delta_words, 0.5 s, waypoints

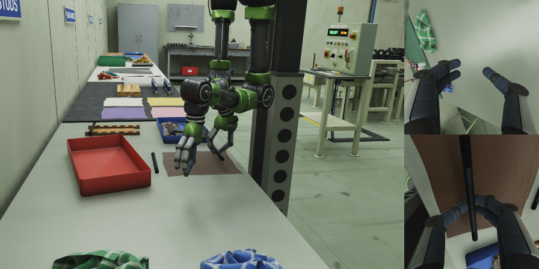R 73 449 1298, -27 96 -6, -94 -28 -20, 8, tips 0 -13 145, 12 12 146, -12 12 146. L -38 397 976, -20 77 -61, 24 64 73, 40, tips 0 29 145, 12 -28 146, -12 -28 146. Base. Camera 1316, 1 29 96, 100 -4 0

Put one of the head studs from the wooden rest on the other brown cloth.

R right 2 down 1 away 1 tipaway 0 close 8t500519491i500484493m500483492 L right 0 tipaway 0 open 1t500500500i500500500m500500500 B500500500
